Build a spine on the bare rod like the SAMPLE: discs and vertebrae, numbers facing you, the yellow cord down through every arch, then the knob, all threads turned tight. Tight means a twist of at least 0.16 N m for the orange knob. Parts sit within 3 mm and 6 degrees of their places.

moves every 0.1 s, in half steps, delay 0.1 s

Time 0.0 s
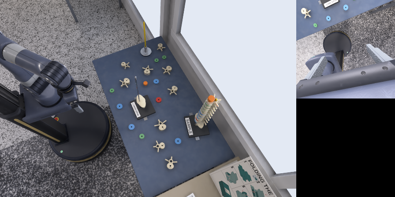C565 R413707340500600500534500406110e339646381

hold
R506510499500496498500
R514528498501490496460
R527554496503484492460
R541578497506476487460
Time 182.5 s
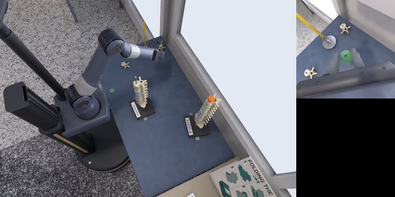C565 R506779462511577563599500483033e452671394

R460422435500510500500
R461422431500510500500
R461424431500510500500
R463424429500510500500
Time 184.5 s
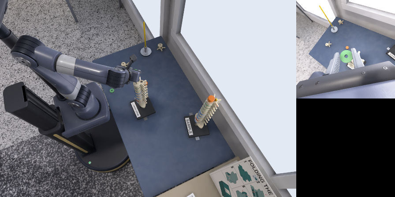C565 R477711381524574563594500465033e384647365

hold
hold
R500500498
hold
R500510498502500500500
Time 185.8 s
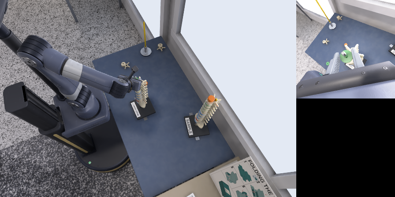C565 R478727379523574563594501465033e391646363

R498530500
R498516500
hold
hold
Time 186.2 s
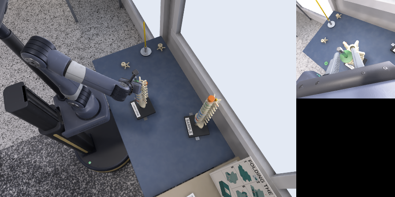C565 R478733379523574563594500465033e394646362

R500500498500500500514
R501496496
R496482489
R496466489
R508460524496502501500
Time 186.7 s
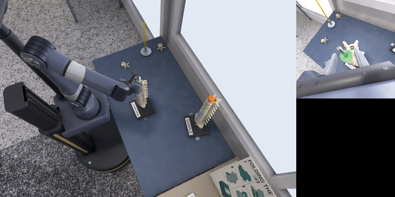C565 R477731378523574563594500465047e393646362

R524466567491504503510
R531482594491504505500
R534496603493504503500
R532508604496504501500
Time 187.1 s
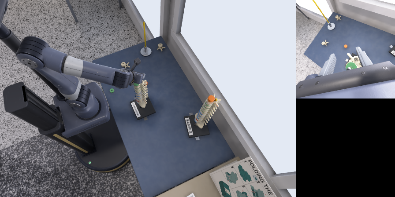C565 R481725390523578559593500463057e390646362

R528518604498504502500
R526530603498502502500
R524538603
R522546601500498500500
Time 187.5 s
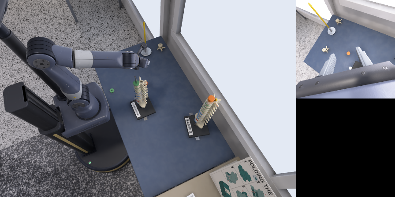C565 R487728412523580555592500461057e399646361

R521550597502496500500
R521558595502494500500
R522560591502494498500
R524564589502494498500
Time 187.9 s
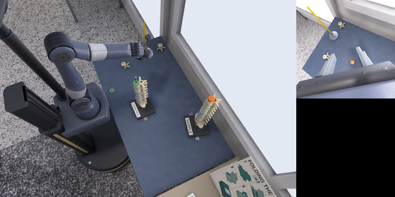C565 R491739433521580556593501463057e414647369

R524566587502492498500
R526568587502492498500
R527568583502490498500
R527570581502490500500
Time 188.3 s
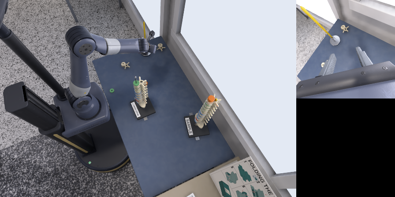C565 R496753453519580557595500468057e430654382

R528570579504490501500
R527572581504490499500
R528572579504490499500
R528574579504490499500
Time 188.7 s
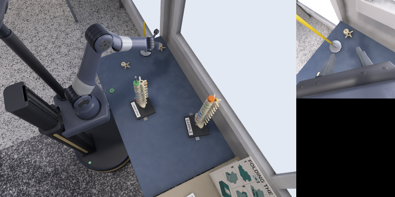C565 R502768471514579560597501476057e444666396

R528572577504490499500
R526572577504490499500
R528574577504490499500
R526574577504490499500
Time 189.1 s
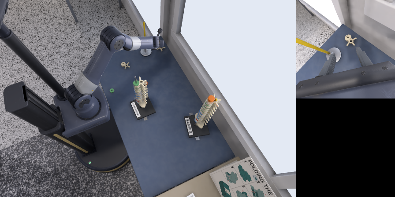C565 R508784488510577563599501483057e454683409

R527574573506492499500
R522568564506492499500
R518560554504494499500
R512544536502496498500
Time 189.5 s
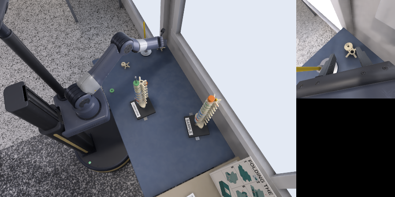C565 R513800505506575566600501490057e461704419

R509532522502498498500
R505514509
hold
hold
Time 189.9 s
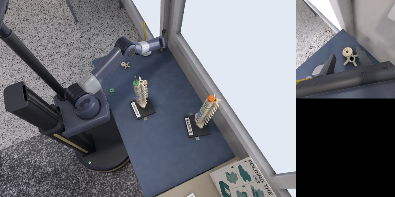C565 R515807511505574567600501492057e462715422

hold
R499512506
R500526514
R501540520
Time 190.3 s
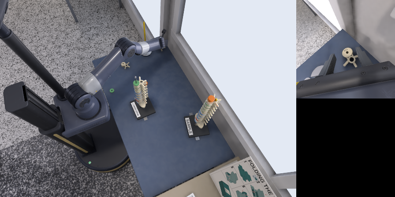C565 R515809512505574567600501492057e462716423

R502544523
R501546518
R500540510
R499528504
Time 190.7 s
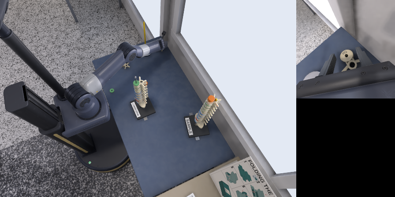C565 R515819516505574567600501492057e462729426

R500518502
R500508500
hold
hold
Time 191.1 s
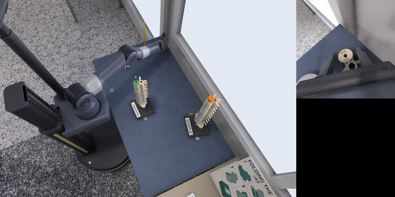C565 R515823517505574567600500492057e462734426

R498496498500500500460
R498496498500500500460
R500498498500500500460
R500498498500500500460
R498498498500500500463
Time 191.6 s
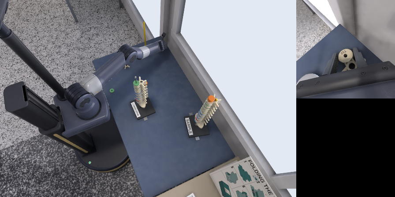C565 R515823517505574567600500492037e462734426

hold
hold
hold
R499480496
R495462491500494500500
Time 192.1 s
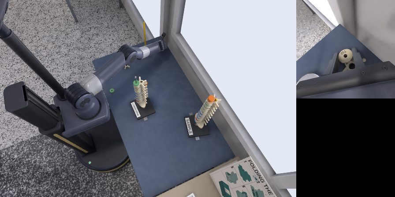C565 R515823517505574567600500492035e462734426

R479452466500476500500
R461456439500458500500
R452470421502446500500
R445486414500438500500
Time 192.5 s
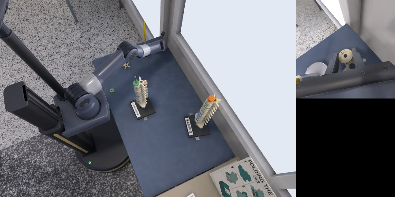C565 R511815510495575566600500508035e464723423

R443494412500436500500
R442496409500436502500
R442500408500436502500
R442504409500438500500
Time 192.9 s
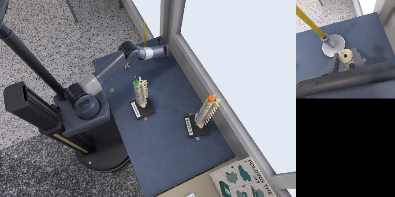C565 R500813492466574558586500551035e468716416

R445508414500442500500
R451512425500448502500
R465526444498460502500
R477538464498474500500
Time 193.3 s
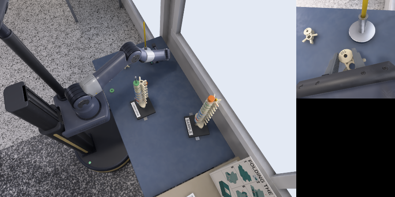C565 R489815475445574539558500582035e470715413

R489538482
R495526493
R499512496
R500504498500500500521
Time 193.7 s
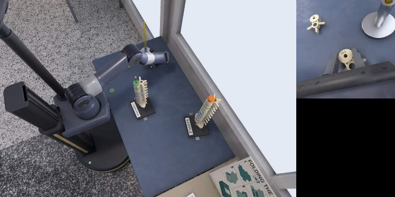C565 R486822470441574532548501588035e471720414

hold
hold
hold
hold
